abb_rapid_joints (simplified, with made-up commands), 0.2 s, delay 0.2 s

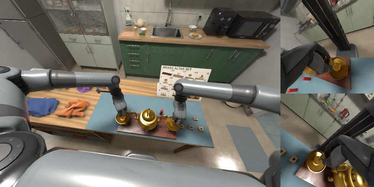R joints 66 65 -84 115 110 -87 -121, 381 -197 207, 0 1 -100, -100 -1 0, 23, tips 16 28 123, 25 68 124, 6 66 125, -13 41 58. L joints 65 69 -84 116 118 -70 -98, 386 168 207, -1 0 -100, 82 57 0, 23, tips 17 -27 124, 25 -68 125, 6 -66 125, -13 -41 58. Torso joints 806. Base. Camera 124 9 773, 60 7 -80, 11 -99 0
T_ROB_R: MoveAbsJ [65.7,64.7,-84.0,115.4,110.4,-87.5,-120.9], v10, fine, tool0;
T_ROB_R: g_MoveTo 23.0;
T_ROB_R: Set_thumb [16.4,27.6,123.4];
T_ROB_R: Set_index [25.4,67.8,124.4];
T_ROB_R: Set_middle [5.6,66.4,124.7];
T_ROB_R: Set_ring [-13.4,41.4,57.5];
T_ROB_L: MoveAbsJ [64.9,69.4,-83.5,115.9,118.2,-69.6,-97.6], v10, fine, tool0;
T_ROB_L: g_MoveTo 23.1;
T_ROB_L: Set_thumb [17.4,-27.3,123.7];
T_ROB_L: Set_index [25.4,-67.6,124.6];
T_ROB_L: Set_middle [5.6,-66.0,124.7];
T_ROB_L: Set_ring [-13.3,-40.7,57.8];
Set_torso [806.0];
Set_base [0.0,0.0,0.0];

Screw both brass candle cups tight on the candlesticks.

T_ROB_R: MoveAbsJ [59.6,78.6,-80.4,120.0,119.1,-63.0,-92.4], v300, fine, tool0;
T_ROB_R: g_MoveTo 8.1;
T_ROB_R: Set_thumb [18.2,38.8,120.5];
T_ROB_R: Set_index [25.4,61.5,123.0];
T_ROB_R: Set_middle [5.6,59.8,122.6];
T_ROB_R: Set_ring [-13.3,41.5,57.0];
T_ROB_L: MoveAbsJ [70.7,56.6,-88.0,113.8,108.2,-91.5,-125.6], v300, fine, tool0;
T_ROB_L: g_MoveTo 8.4;
T_ROB_L: Set_thumb [17.4,-39.2,120.7];
T_ROB_L: Set_index [25.5,-62.2,123.5];
T_ROB_L: Set_middle [5.6,-60.2,122.6];
T_ROB_L: Set_ring [-13.3,-41.7,56.9];
Set_torso [804.4];
